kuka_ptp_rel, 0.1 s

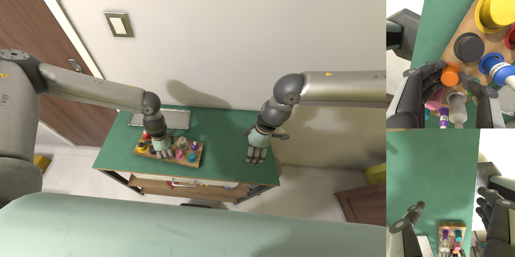R joints 104 45 -116 125 -72 0 -12, 415 -205 941, -1 0 -100, -100 0 1, 105, tips 0 -62 145, 23 60 147, 0 60 147, -23 60 147. L joints 93 36 -120 118 -63 -11 8, 413 165 851, 0 -1 -100, 94 34 -1, 30, tips 0 24 145, 23 -19 146, 0 -24 147, -23 -19 146. Torso joints 778. Base. Head 5 56. Camera 126 6 1493, 55 5 -83, 9 -100 0

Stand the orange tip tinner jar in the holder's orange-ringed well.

R: GRIP(105.6)
L: GRIP(15.2)
